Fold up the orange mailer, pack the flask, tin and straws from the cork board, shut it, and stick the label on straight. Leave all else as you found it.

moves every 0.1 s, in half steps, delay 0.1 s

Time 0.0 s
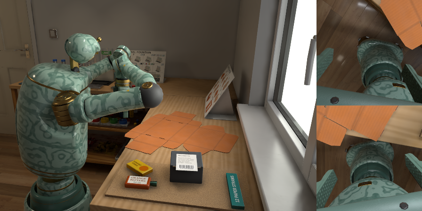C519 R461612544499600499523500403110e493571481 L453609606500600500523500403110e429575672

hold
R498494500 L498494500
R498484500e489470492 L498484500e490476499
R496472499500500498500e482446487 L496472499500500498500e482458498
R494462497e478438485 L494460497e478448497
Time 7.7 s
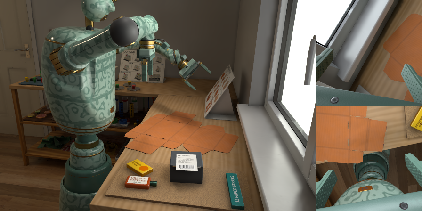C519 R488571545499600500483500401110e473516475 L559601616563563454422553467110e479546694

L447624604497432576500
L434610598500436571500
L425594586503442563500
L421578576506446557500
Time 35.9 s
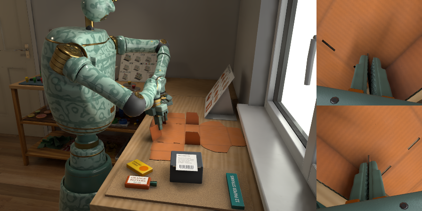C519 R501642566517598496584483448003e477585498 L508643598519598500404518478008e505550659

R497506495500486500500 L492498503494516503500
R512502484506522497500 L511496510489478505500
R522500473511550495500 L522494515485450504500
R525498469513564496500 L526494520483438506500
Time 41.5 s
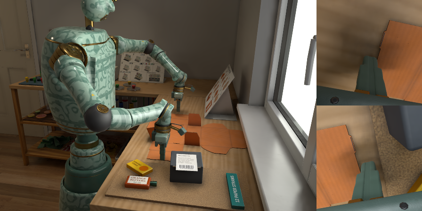C519 R505651505500600500483500401000e451585458 L532652654499600500483500401000e485555689

R498518500 L498516500
R500510500 L498510502
hold
hold
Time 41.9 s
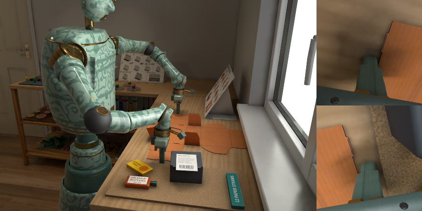C519 R505653505500600500483500401000e451586459 L532654654500600500483500401000e485556689

R501502506 L499504496
R502502512 L497504490
R502502516 L496502483
R504500517 L496502483
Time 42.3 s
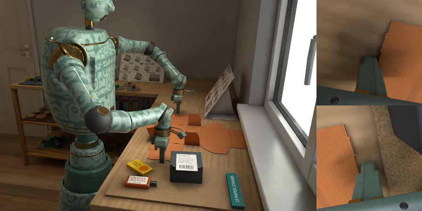C519 R505653506500600499483499401000e452586460 L532654653500600501483501401000e485556688

R502500512 L498502488
R501500506 L499500492
R501496506 L499496492
R501488508 L499490490
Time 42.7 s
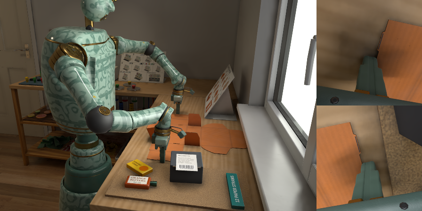C519 R505653507499600499483499401000e452586460 L532654652500600501483501401000e486556688

R501480508 L499482490
R501476510 L497476490
R500474514 L496472485
R502470516 L496470483
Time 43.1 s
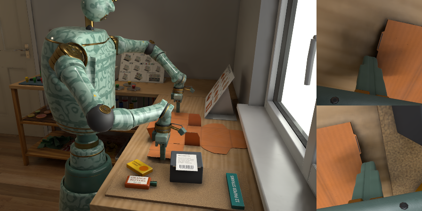C519 R505649508500600499483499401000e453584460 L532650651501600501483501401000e485554689

R501466518 L495468479
R501468522 L495466477
R502468527 L495468475
R503474525 L495474477
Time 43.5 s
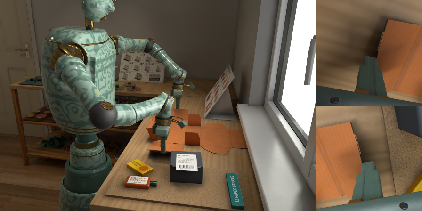C519 R506642511500600498483498401000e456581460 L531643648501600501483501401000e484551690

R499496506 L499496494
R496520485 L504520515e500502500
R495536475 L505534525
R494540473e473524494 L505538525
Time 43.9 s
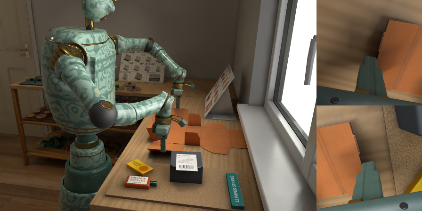C519 R506646508500600500483499401000e454582459 L532647651500600500483500401000e484551690

R495542479e476524499 L503542521
R497538490502500498500 L503538510498500500500
R501520510508500497500 L499518492492500501500
R504496527517500496500 L495496475484500502500
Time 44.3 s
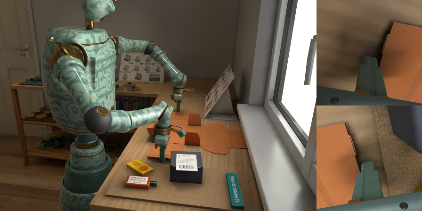C519 R505652507500600503483503401000e451587459 L532653652500600497483497402000e485555689

R504480529527500496500 L494480471473500504500
R503470535535500495500 L493470465465500505500
R504462543537500493500 L492462456463500505500
R505458553535500495500 L491458448465500505500
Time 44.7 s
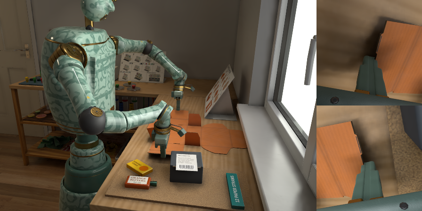C519 R506644512505596526484526405000e446585455 L531645647496596474484474405000e480554693

R506454559525500497500 L490454442475500505500
R509446550 L493448451
R507440549 L490442454500500500500
R505444551496500499500 L489444452504500499500
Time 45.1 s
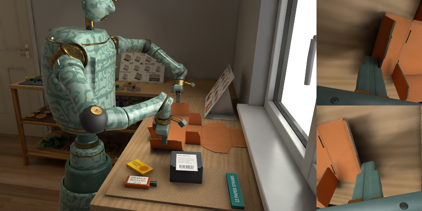C519 R508633523506594532484533407000e450583457 L529634636495595468484468407000e479551694

R507452553492500501500 L489452446508500499500
R510456558488500502500 L490458442510500499500e527472480
R510464560486500502500 L488466442514500498500
R509470564483500504500 L488472440518500499500
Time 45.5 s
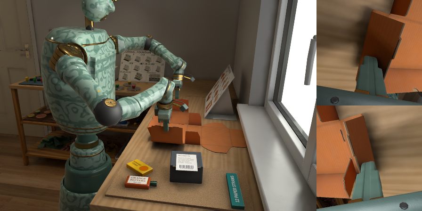C519 R510625534505597524483525405000e463579464 L527626625496597475484475405000e485546690

R509478564479500503500 L488480438521500497500
R509486564477500503500 L489486436523500497500
R511492566473500504500 L487494434527500496500
R510498560475500505500 L488500440525500495500
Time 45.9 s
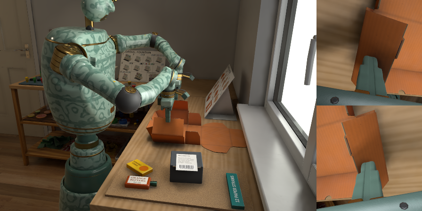C519 R513622550500600504483504402000e478572481 L524623609500600496483496402000e496540676

R505500537486500502500 L493500465516500498500
R499498508 L499498492504500501500
R493496475506500497500 L503496523492500501500
R491494452515500496500e464522436 L507494549484500502500
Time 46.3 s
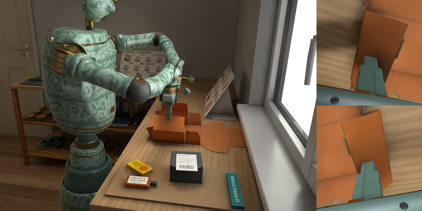C519 R512621549501600503483503402000e480569485 L525622610500600496483496401000e499539672

R490492440516500498500 L508492560484502502500
R491490436514500498500 L512488562488500502500
R494480428502500500500 L517478567498500500500
R498470427490500503500 L521470568508500497500
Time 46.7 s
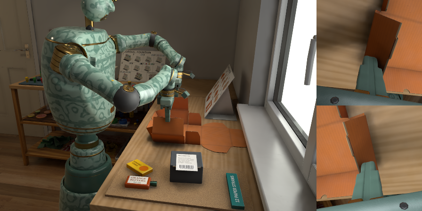C519 R511619536502599510483510402000e472571470 L527619622499599490483490402000e489541685

R513466439486500502500 L531466555514500498500
R526468459486500502500 L538470532516500498500
R547482496490500503500 L547482484
R560498535495500503500 L550500444
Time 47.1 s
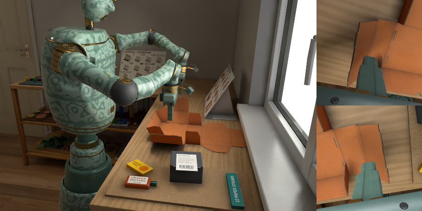C519 R518613530500600500483500401000e474564470 L537614626500600499483499401000e491538682

R552512550501500510500e540510572 L552516433502500500500
R533522551503500519500 L551528436e551508422
R512528546505500525500 L548538442502500502500
R498532540504500529500 L546544448
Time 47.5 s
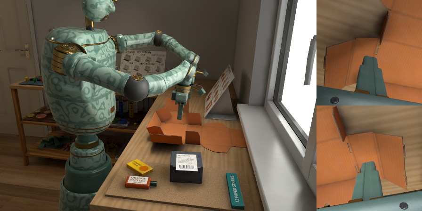C519 R525617539487599502483500401000e482565486 L547619614498600501483500401000e502540665

R494534540505500533500 L545546450500500502500
R493530537506500531500 L543544455
R495518523503500519500 L526528471
hold
